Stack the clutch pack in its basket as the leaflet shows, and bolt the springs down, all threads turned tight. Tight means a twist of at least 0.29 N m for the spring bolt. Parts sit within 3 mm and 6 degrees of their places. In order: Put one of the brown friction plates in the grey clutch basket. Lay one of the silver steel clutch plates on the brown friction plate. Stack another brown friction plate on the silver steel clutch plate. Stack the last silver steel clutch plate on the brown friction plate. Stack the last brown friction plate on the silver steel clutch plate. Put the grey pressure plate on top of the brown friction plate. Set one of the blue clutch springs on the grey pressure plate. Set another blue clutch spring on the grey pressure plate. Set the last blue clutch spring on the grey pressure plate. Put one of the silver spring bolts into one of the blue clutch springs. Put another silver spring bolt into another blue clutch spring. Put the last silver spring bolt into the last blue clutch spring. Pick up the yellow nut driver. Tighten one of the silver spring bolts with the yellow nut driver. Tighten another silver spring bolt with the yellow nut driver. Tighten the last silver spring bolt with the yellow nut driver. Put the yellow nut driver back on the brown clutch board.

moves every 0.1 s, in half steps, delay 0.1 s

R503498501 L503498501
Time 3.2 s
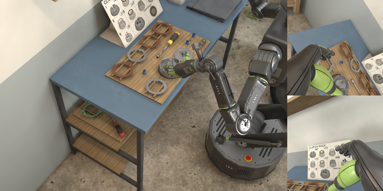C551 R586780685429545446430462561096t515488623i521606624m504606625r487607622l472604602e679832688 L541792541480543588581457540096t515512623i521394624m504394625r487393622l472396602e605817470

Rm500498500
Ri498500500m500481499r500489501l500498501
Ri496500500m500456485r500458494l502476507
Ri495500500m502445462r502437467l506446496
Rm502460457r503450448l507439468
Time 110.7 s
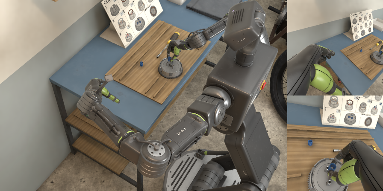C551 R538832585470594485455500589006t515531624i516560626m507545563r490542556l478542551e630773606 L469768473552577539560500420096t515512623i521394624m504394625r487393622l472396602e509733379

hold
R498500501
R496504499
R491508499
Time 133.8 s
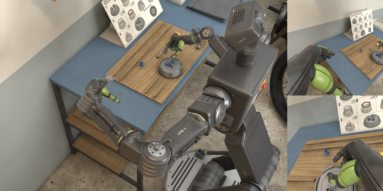C551 R533830589448569450433502574018t515524624i515570626m506544574r490540566l479539559e626828549 L469768473552577539560500420096t515512623i521394624m504394625r487393622l472396602e509733380

R428504499521518474500e442494528
R432514498521518474500e440494523
R434522499521518474500e441490525
R436530499521518474500e439488521
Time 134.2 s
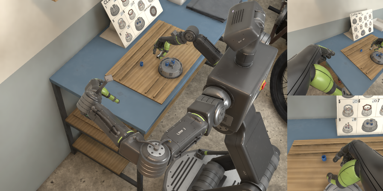C551 R518834589458585468443503582018t515524624i515570626m506544574r490540566l479539559e613827555 L469768473552577539560500420096t515512623i521394624m504394625r487393622l472396602e509733380

R441536499519518475500e443484524
R444536498518516477500e446480527
R460526499515512482500e459482522
R477516500509508490500e473486514
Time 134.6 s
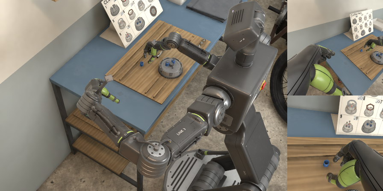C551 R506842590471594484454501589018t515524624i515570626m506544574r490540566l479539559e602823560 L468768473552577539560500420096t515512623i521394624m504394625r487393622l472396602e509733380

R492506501505504496500
hold
hold
hold
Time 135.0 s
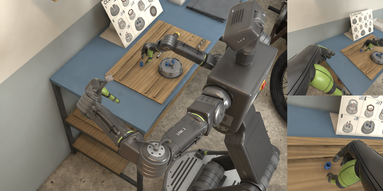C551 R505843590473595486455500589018t515524624i515570626m506544574r490540566l479539559e601822561 L469768473552577539560500420096t515512623i521394624m504394625r487393622l472396602e509733379

R491508503
R482518508
R484524508
R489528506t500505500i500494500e497496510
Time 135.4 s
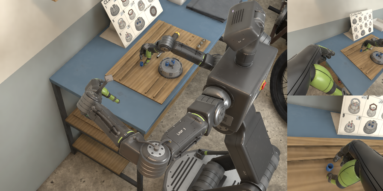C551 R502846591473595486455500589018t515524624i515570626m506544574r490540566l479539559e599822560 L469768473552576539560500420096t515512623i521394624m504394625r487393622l472396602e509733380

R495522504e502496512
R501514504i500494500
R502506499t500504500i500494500
Ri501494500
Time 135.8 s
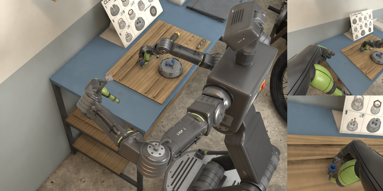C551 R501850591473595486455500589009t515529624i515563626m506544574r490540566l479539559e599821562 L469768473552577538560500420096t515512623i521394624m504394625r487393622l472396602e509733379

Rt500503500i501494500
Rt500501500i500497499
Rt500505499i500494498m500500499r500500499l500500499
Rt501509498i501491497m500500497r500500497l500500497
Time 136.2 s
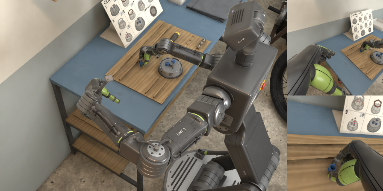C551 R501850591473595486455500589007t515530625i516559626m506544574r490540566l479539559e599821562 L469768473552576539560500420096t515512623i521394624m504394625r487393622l472396602e509733379

Rt501509497l501500497
R503494501t501510497i502491497m500500497r500500497
R503486501m500500497r500500497l501501498
R503472501m500500497l500500498
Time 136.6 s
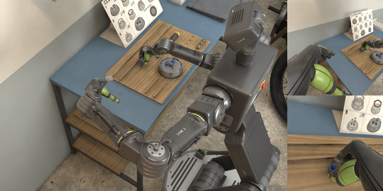C551 R501849591473595486455500589006t515531624i516559626m506544570r490540562l479539556e599821562 L469768473552576539560500420096t515512623i521394624m504394625r487393622l472396602e509733379

R503458501i501491497m500500497r500500497l500500498
R504438501500498500500m500500497r500500497l500500498
R508426499500496500500
R516432499500490500500t501509498m500500497r500501497l500501498
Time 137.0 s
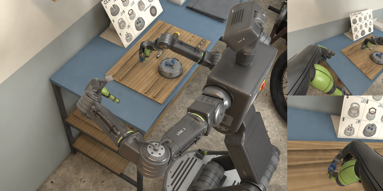C551 R501837591473595486454500589006t515531624i516559626m506544567r491540559l479540553e597819564 L469768473552576539560500420096t515512623i521394624m504394625r487393622l472396602e509733379

R526450495500482500500
R538472493500472500500m500500497
R548488492500464500500r499501499l500501499
R552496493498462501500
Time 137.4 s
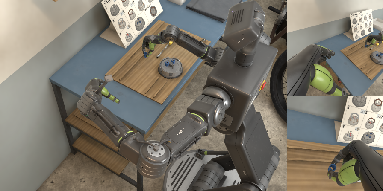C551 R507830590475595482441500580006t515531624i516559626m506545564r491541557l479541552e601818568 L469768473552576539560500420096t515512623i521394624m504394625r487393622l472396602e509733379

R552498491498462501500
R550498491500462500500m500501499r500502499
R552498491500460500500
R552496491500460500500
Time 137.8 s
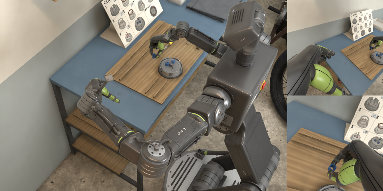C551 R518830587481595476420500560006t515531624i516559626m506545563r490543556l478541551e613818574 L469768473552576539560500420096t515512623i521394624m504394625r487393622l472396602e509733379

R552496491500462500500
R550498491498462501500
R550498491497462499500
R551500489499462498500
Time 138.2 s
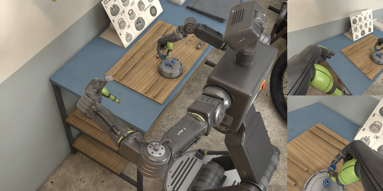C551 R529830585489595471406500534006t515531624i516559626m506545563r490543556l478541551e625814579 L469768473552576539560500420096t515512623i521394624m504394625r487393622l472396602e509733379

R551504489500462500500
R547508490500464500500
R544508491500466500500
R534506495500474500500
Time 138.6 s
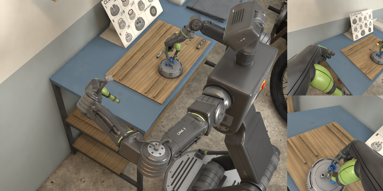C551 R541831582499595470400500504006t515531624i516559626m506545563r490543556l478541551e635809582 L469768473552576539560500420096t515512623i521394624m504394625r487393622l472396602e509733380

R522506497498484501500
R510502499498492501500
hold
R502498499
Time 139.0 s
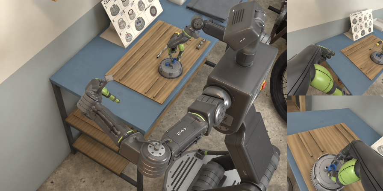C551 R543832582501595469400500496006t515531624i516559626m506545563r490543556l478541551e637808583 L469768473552577539560500420096t515512623i521394624m504394625r487393622l472396602e509733380

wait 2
R501500496
R499504492
R496508489
R495510487
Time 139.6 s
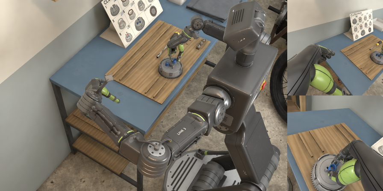C551 R543833581501595469400500497006t515531624i516559626m506545563r490543556l478541551e637809582 L469768473552577538560500420096t515512623i521394624m504394625r487393622l472396602e509733380

R498512488
R500514494
R501512497
R502506499
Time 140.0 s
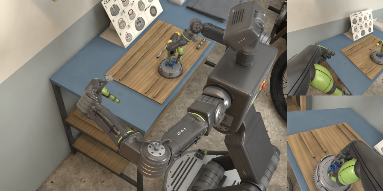C551 R542836579501595469400500497006t515531624i516559626m506545563r490543556l478541551e636810581 L469768473552577539560500420096t515512623i521394624m504394625r487393622l472396602e509733380

R503502501
hold
Rt502510498i501492498
R502498499
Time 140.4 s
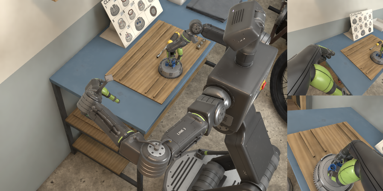C551 R542837579501595469400500497006t515531624i516559626m506545563r490543556l478541551e637810581 L469768473552577539560500420096t515512623i521394624m504394625r487393622l472396602e509733380

hold
R502504499
R502510499
R502518499
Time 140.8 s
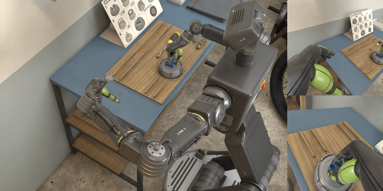C551 R542837579501595469400500497006t516532624i516560626m506545562r490543556l478541551e637810580 L469768473552577539560500420096t515512623i521394624m504394625r487393622l472396602e509733380

R503522501t501506498i501492498
R503514501t500502499i500497499
R502504499t500499500i500501500
Rt500497500i500504500
